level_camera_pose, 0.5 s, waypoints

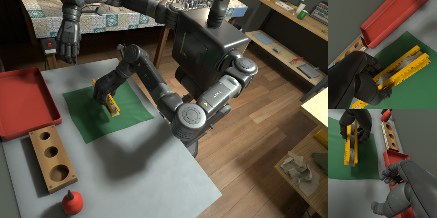R -246 543 700, 0 100 0, 6 0 -100, 52, tips 15 14 124, 21 80 125, 4 81 125, -12 81 122, -27 83 109. L -95 612 565, 0 100 0, 86 0 51, 27, tips 15 -25 124, 21 -67 125, 4 -66 125, -13 -66 122, -28 -65 109. Base. Camera 672, 18 73 66, 97 -24 0
R438636425500600500506500400052t500500500i500500500m500500500r500500500l500500500 L476653391500600500586500551027t500500500i500500500m500500500r500500500l500500500 B500500500

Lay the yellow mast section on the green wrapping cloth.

R439636425500600500506500400052i500501500 L477655391500600500585500552012t498474491i500515495m500508498r500503499l500501500
